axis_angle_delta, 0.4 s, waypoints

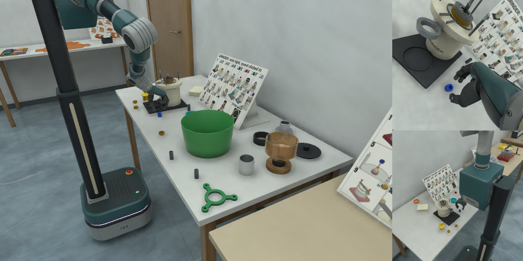R 304 -174 793, -1 -2 -100, 98 18 -1, 38, tips 15 20 125, 24 73 125, 6 73 125, -10 40 66, -21 40 60. Base. Camera -42 -1395 1333, 36 80 -48, 90 -43 -4

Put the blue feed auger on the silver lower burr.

position: 0.3 0.3 -1.7; gripper: 3.3; thumb: 0.0 0.3 0.0; index: 0.0 -0.3 0.0; middle: 0.0 -0.1 0.0; ring: 0.0 -0.1 0.0; little: 0.0 0.0 0.0
base: 0.0 0.0 0.0
